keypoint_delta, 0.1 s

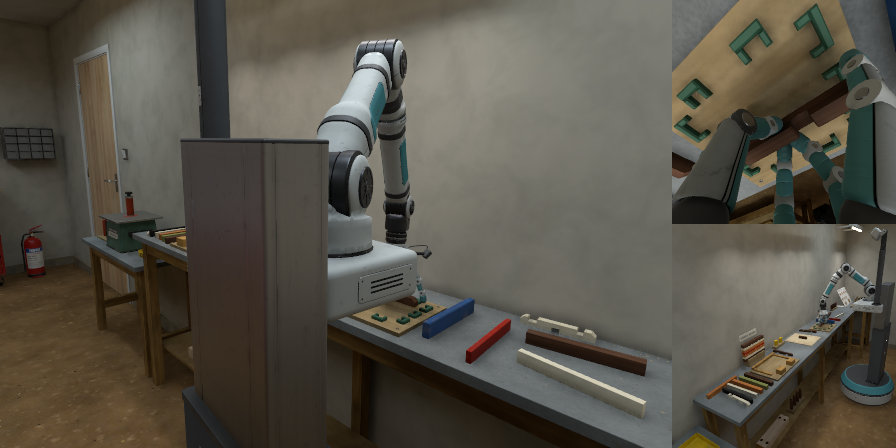R 166 425 1136, -5 100 -5, -69 -7 -72, 13, tips 0 -16 146, 89 -29 145, 8 12 145, -8 12 145, -89 -29 145. Base. Camera 484, 0 19 98, 100 -1 0

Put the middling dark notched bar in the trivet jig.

R500510499491499491509500510t500527480i500500500m502481491r500481491l500500500 B500500500
